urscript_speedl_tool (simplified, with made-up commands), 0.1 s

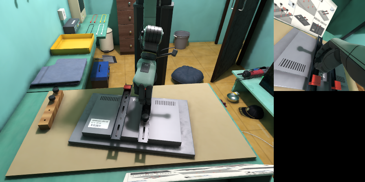R 40 490 563, 0 100 0, -33 0 -95, 18, tips 19 37 148, 31 74 150, 8 74 149, -14 51 68. Base. Camera 595, -1 62 78, 100 1 0

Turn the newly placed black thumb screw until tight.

speedl(in_tool([-0.001, 0.004, -0.001, -0.03, 0.04, 1.30]), a=5)
rq_move(247)
set_thumb([0.000, -0.009, 0.010])
set_index([-0.001, 0.004, 0.009])
set_middle([0.000, 0.000, 0.000])
set_ring([0.000, 0.000, 0.000])
set_base([0.000, 0.000, 0.00])
